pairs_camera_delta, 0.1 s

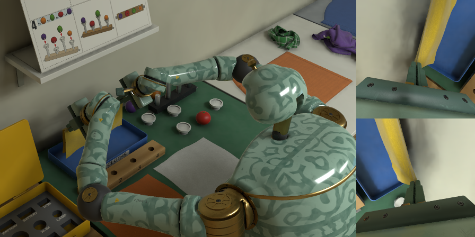R -189 -64 1740, -57 26 78, -49 -87 -7, 2. L -327 25 1606, -59 26 77, 48 88 6, 2. Base. Camera 1172, 7 -79 -60

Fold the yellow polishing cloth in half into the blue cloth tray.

R: position x=-15 y=+0 z=+18 rotation rx=+0.3 ry=-0.2 rz=+0.4 grip=-2 | L: position x=-16 y=+2 z=+16 rotation rx=+0.3 ry=-0.3 rz=+0.2 grip=-2 | base forward=+0 left=+0 turn_left=+0.0
